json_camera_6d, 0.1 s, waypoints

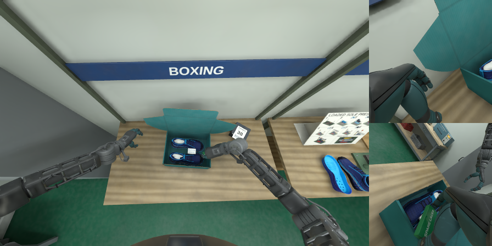R 155 191 779, -5 18 98, -96 28 -10, 47, tips 15 5 124, 16 89 125, 6 45 63, -10 43 55. L -290 106 778, 15 28 95, -27 93 -23, 57, tips 15 -11 124, 21 -82 126, 4 -83 125, -13 -82 122. Base. Head 0 66. Camera 977, 0 -41 -91
{"right": {"position": [0.155, 0.191, 0.779], "rotation": [0.289, 0.944, -0.156, -0.956, 0.276, -0.103], "gripper": 0.047, "thumb": [0.015, 0.005, 0.124], "index": [0.016, 0.089, 0.125], "middle": [0.006, 0.045, 0.063], "ring": [-0.010, 0.043, 0.055]}, "left": {"position": [-0.290, 0.106, 0.778], "rotation": [0.951, 0.224, -0.212, -0.272, 0.934, -0.234], "gripper": 0.057, "thumb": [0.015, -0.011, 0.124], "index": [0.021, -0.082, 0.126], "middle": [0.004, -0.083, 0.125], "ring": [-0.013, -0.082, 0.122]}, "base": [0.000, 0.000, 0.000], "head": [0.002, 1.149]}

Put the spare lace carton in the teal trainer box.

{"right": {"position": [0.129, 0.183, 0.787], "rotation": [0.197, 0.967, -0.160, -0.980, 0.189, -0.064], "gripper": 0.032, "thumb": [0.016, 0.014, 0.124], "index": [0.016, 0.080, 0.125], "middle": [0.006, 0.045, 0.063], "ring": [-0.010, 0.044, 0.056]}, "left": {"position": [-0.290, 0.106, 0.778], "rotation": [0.952, 0.222, -0.211, -0.269, 0.934, -0.234], "gripper": 0.057, "thumb": [0.015, -0.011, 0.124], "index": [0.021, -0.082, 0.126], "middle": [0.004, -0.084, 0.125], "ring": [-0.013, -0.082, 0.122]}, "base": [0.000, 0.000, 0.000], "head": [0.001, 1.149]}
